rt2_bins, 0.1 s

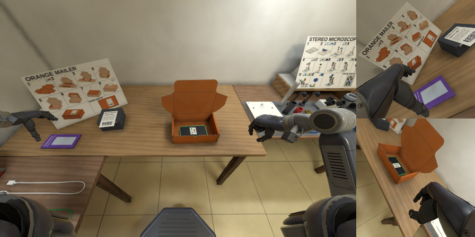R 419 -332 903, 0 0 -100, 87 50 0, 12, tips 15 28 124, 15 65 125, 6 43 75, -10 40 66, -22 39 60. L 479 620 883, 3 0 -100, -100 0 -3, 96, tips 15 12 123, 21 -106 124, 4 -106 126, -12 -107 122, -27 -102 104. Base. Head 0 48. Camera 110 -1 1361, 67 0 -74, 0 -100 0

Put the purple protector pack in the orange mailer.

0 129 128 128 128 128 128 224 128 128 128 128 128 128 128 128 128 128 128 128 128 128 128 129 128 127 128 128 128 0 128 128 128 128 128 128 128 128 128 128 128 128 128 128 128 128 128 128 128 128
